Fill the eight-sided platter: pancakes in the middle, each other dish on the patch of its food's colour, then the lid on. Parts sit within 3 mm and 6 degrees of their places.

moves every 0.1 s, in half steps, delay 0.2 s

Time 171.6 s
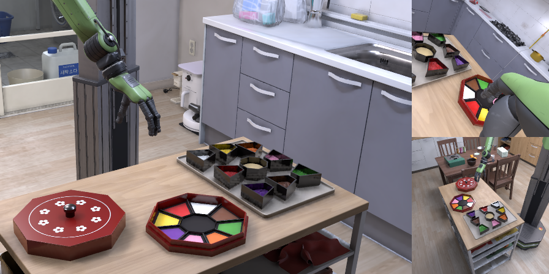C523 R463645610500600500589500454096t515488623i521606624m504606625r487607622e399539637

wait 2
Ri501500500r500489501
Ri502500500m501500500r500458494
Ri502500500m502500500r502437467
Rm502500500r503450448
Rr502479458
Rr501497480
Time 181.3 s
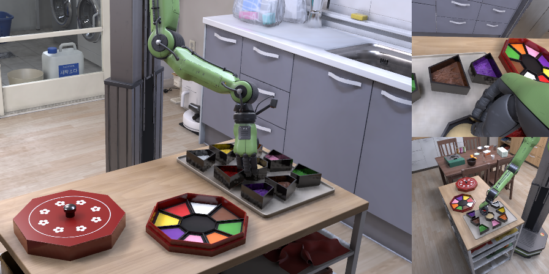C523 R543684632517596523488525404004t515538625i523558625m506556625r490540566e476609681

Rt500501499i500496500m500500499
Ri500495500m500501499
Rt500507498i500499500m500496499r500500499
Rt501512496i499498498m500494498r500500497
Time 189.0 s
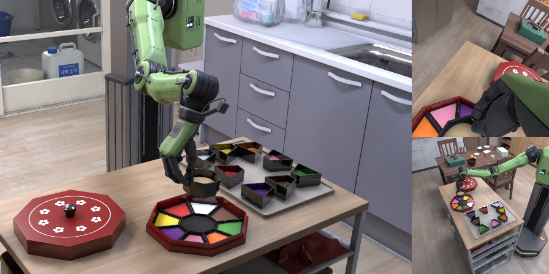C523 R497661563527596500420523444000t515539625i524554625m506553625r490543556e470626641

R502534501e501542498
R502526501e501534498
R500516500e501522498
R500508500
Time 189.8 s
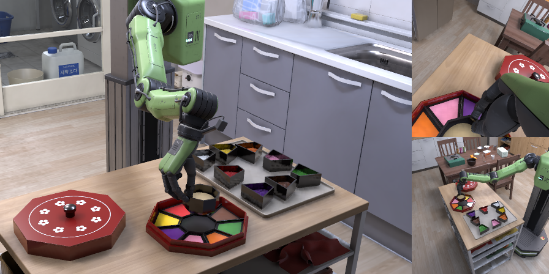C523 R498669563527596500420523444000t515539625i524554625m506553625r490543556e471635641

R502506501500484504500
R504514501500478506500
R504524500498478506500
R504540501499486504500
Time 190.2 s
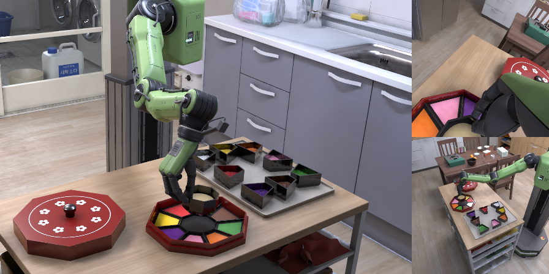C523 R498671563524597503425520437000t515539625i524554625m506553625r490543556e470637641

R502548501
R502542501
R500532500
R500524500
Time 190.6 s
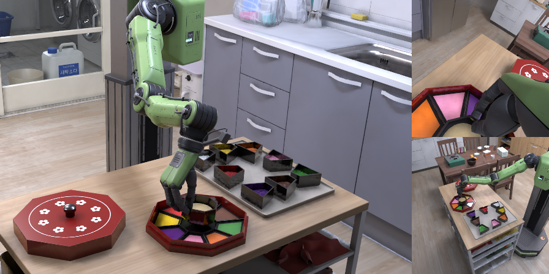C523 R498680563522598504429519432000t515539625i524554625m506553625r490543556e470640643

R500518500
hold
hold
hold
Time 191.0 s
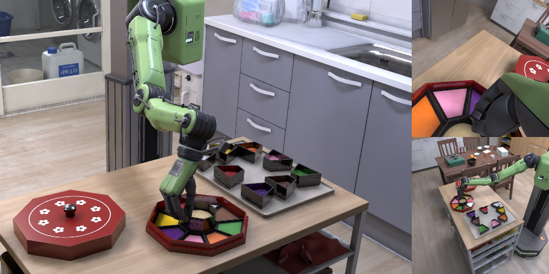C523 R498683563522597504429519433000t515539625i524554625m506553625r490543556e470641643

R502500501t500508498i499497499m499495498
Rt500502499i500499499m500498499
Rt500499500i500501500m500501500
Rt500498500i500502500m500502500
Rt500497500i500503500m500503500
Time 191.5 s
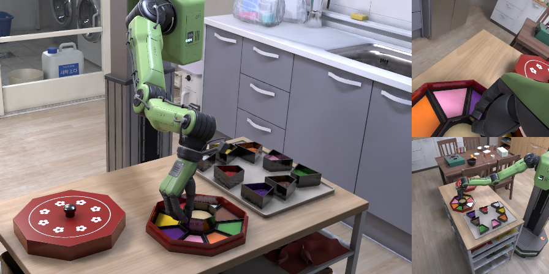C523 R498684563522597504429519432001t515538625i524555625m506554625r490543556e470641643

Rt500496500i500504500m500504500
Rt500494500i500507500m500508499r500498504
Ri500505501r500498506
Ri500502500m500504500r500498507
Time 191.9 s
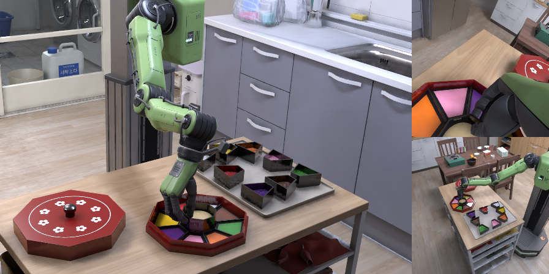C523 R498684563522597504429519432011t515534625i524560625m506559625r490542557e470641643

Rr500499505
Rr500500504
Rr500500502
hold
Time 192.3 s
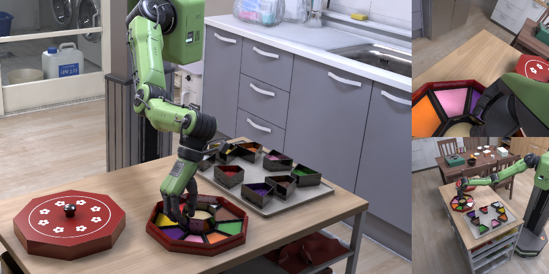C523 R498684563522597504429519432016t515531625i524562625m506563625r490540565e470641643

hold
R500484500
R502468501
R509458506
R516462513501502498500
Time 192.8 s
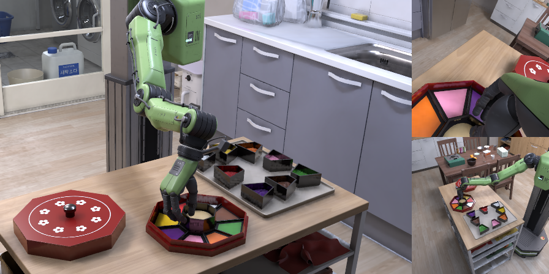C523 R498680563522597504429519432016t515531625i524562625m506563625r490540566e470640643

R537476527502504494500
R557492542505504493500
R579500561506506490500
R595500576506508485500
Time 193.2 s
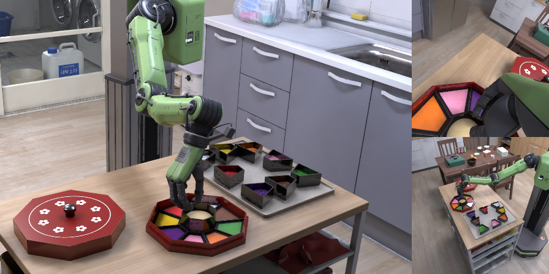C523 R505675568525597504428522434016t515531625i524562625m506563625r490540566e472641644

R602498585507508483500
R601498587507508483500
R595498587508508484500
R586498581508506484500
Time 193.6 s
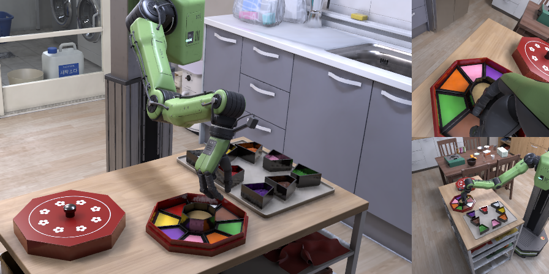C523 R525675584536593506427532439016t515531625i524562625m506563625r490540566e481647651

R568496563505504487500
R545498544504504491500
R522498521
R510500508
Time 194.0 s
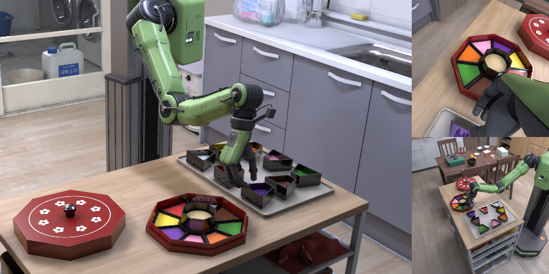C523 R539674598545589508429541444016t515531625i524562625m506563625r490540566e488651657

R504500501
hold
hold
hold
R501518498
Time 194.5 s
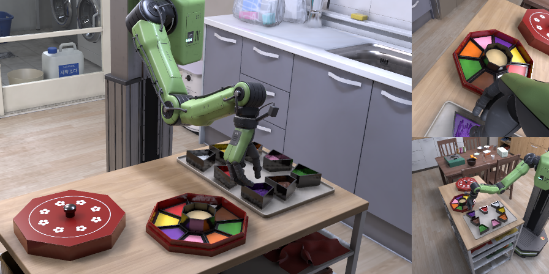C523 R540674599546589509429542444016t515531625i524562625m506563625r490540566e489651658

R501536498502500501500
R500546500
R500542500500500500500
R500526500
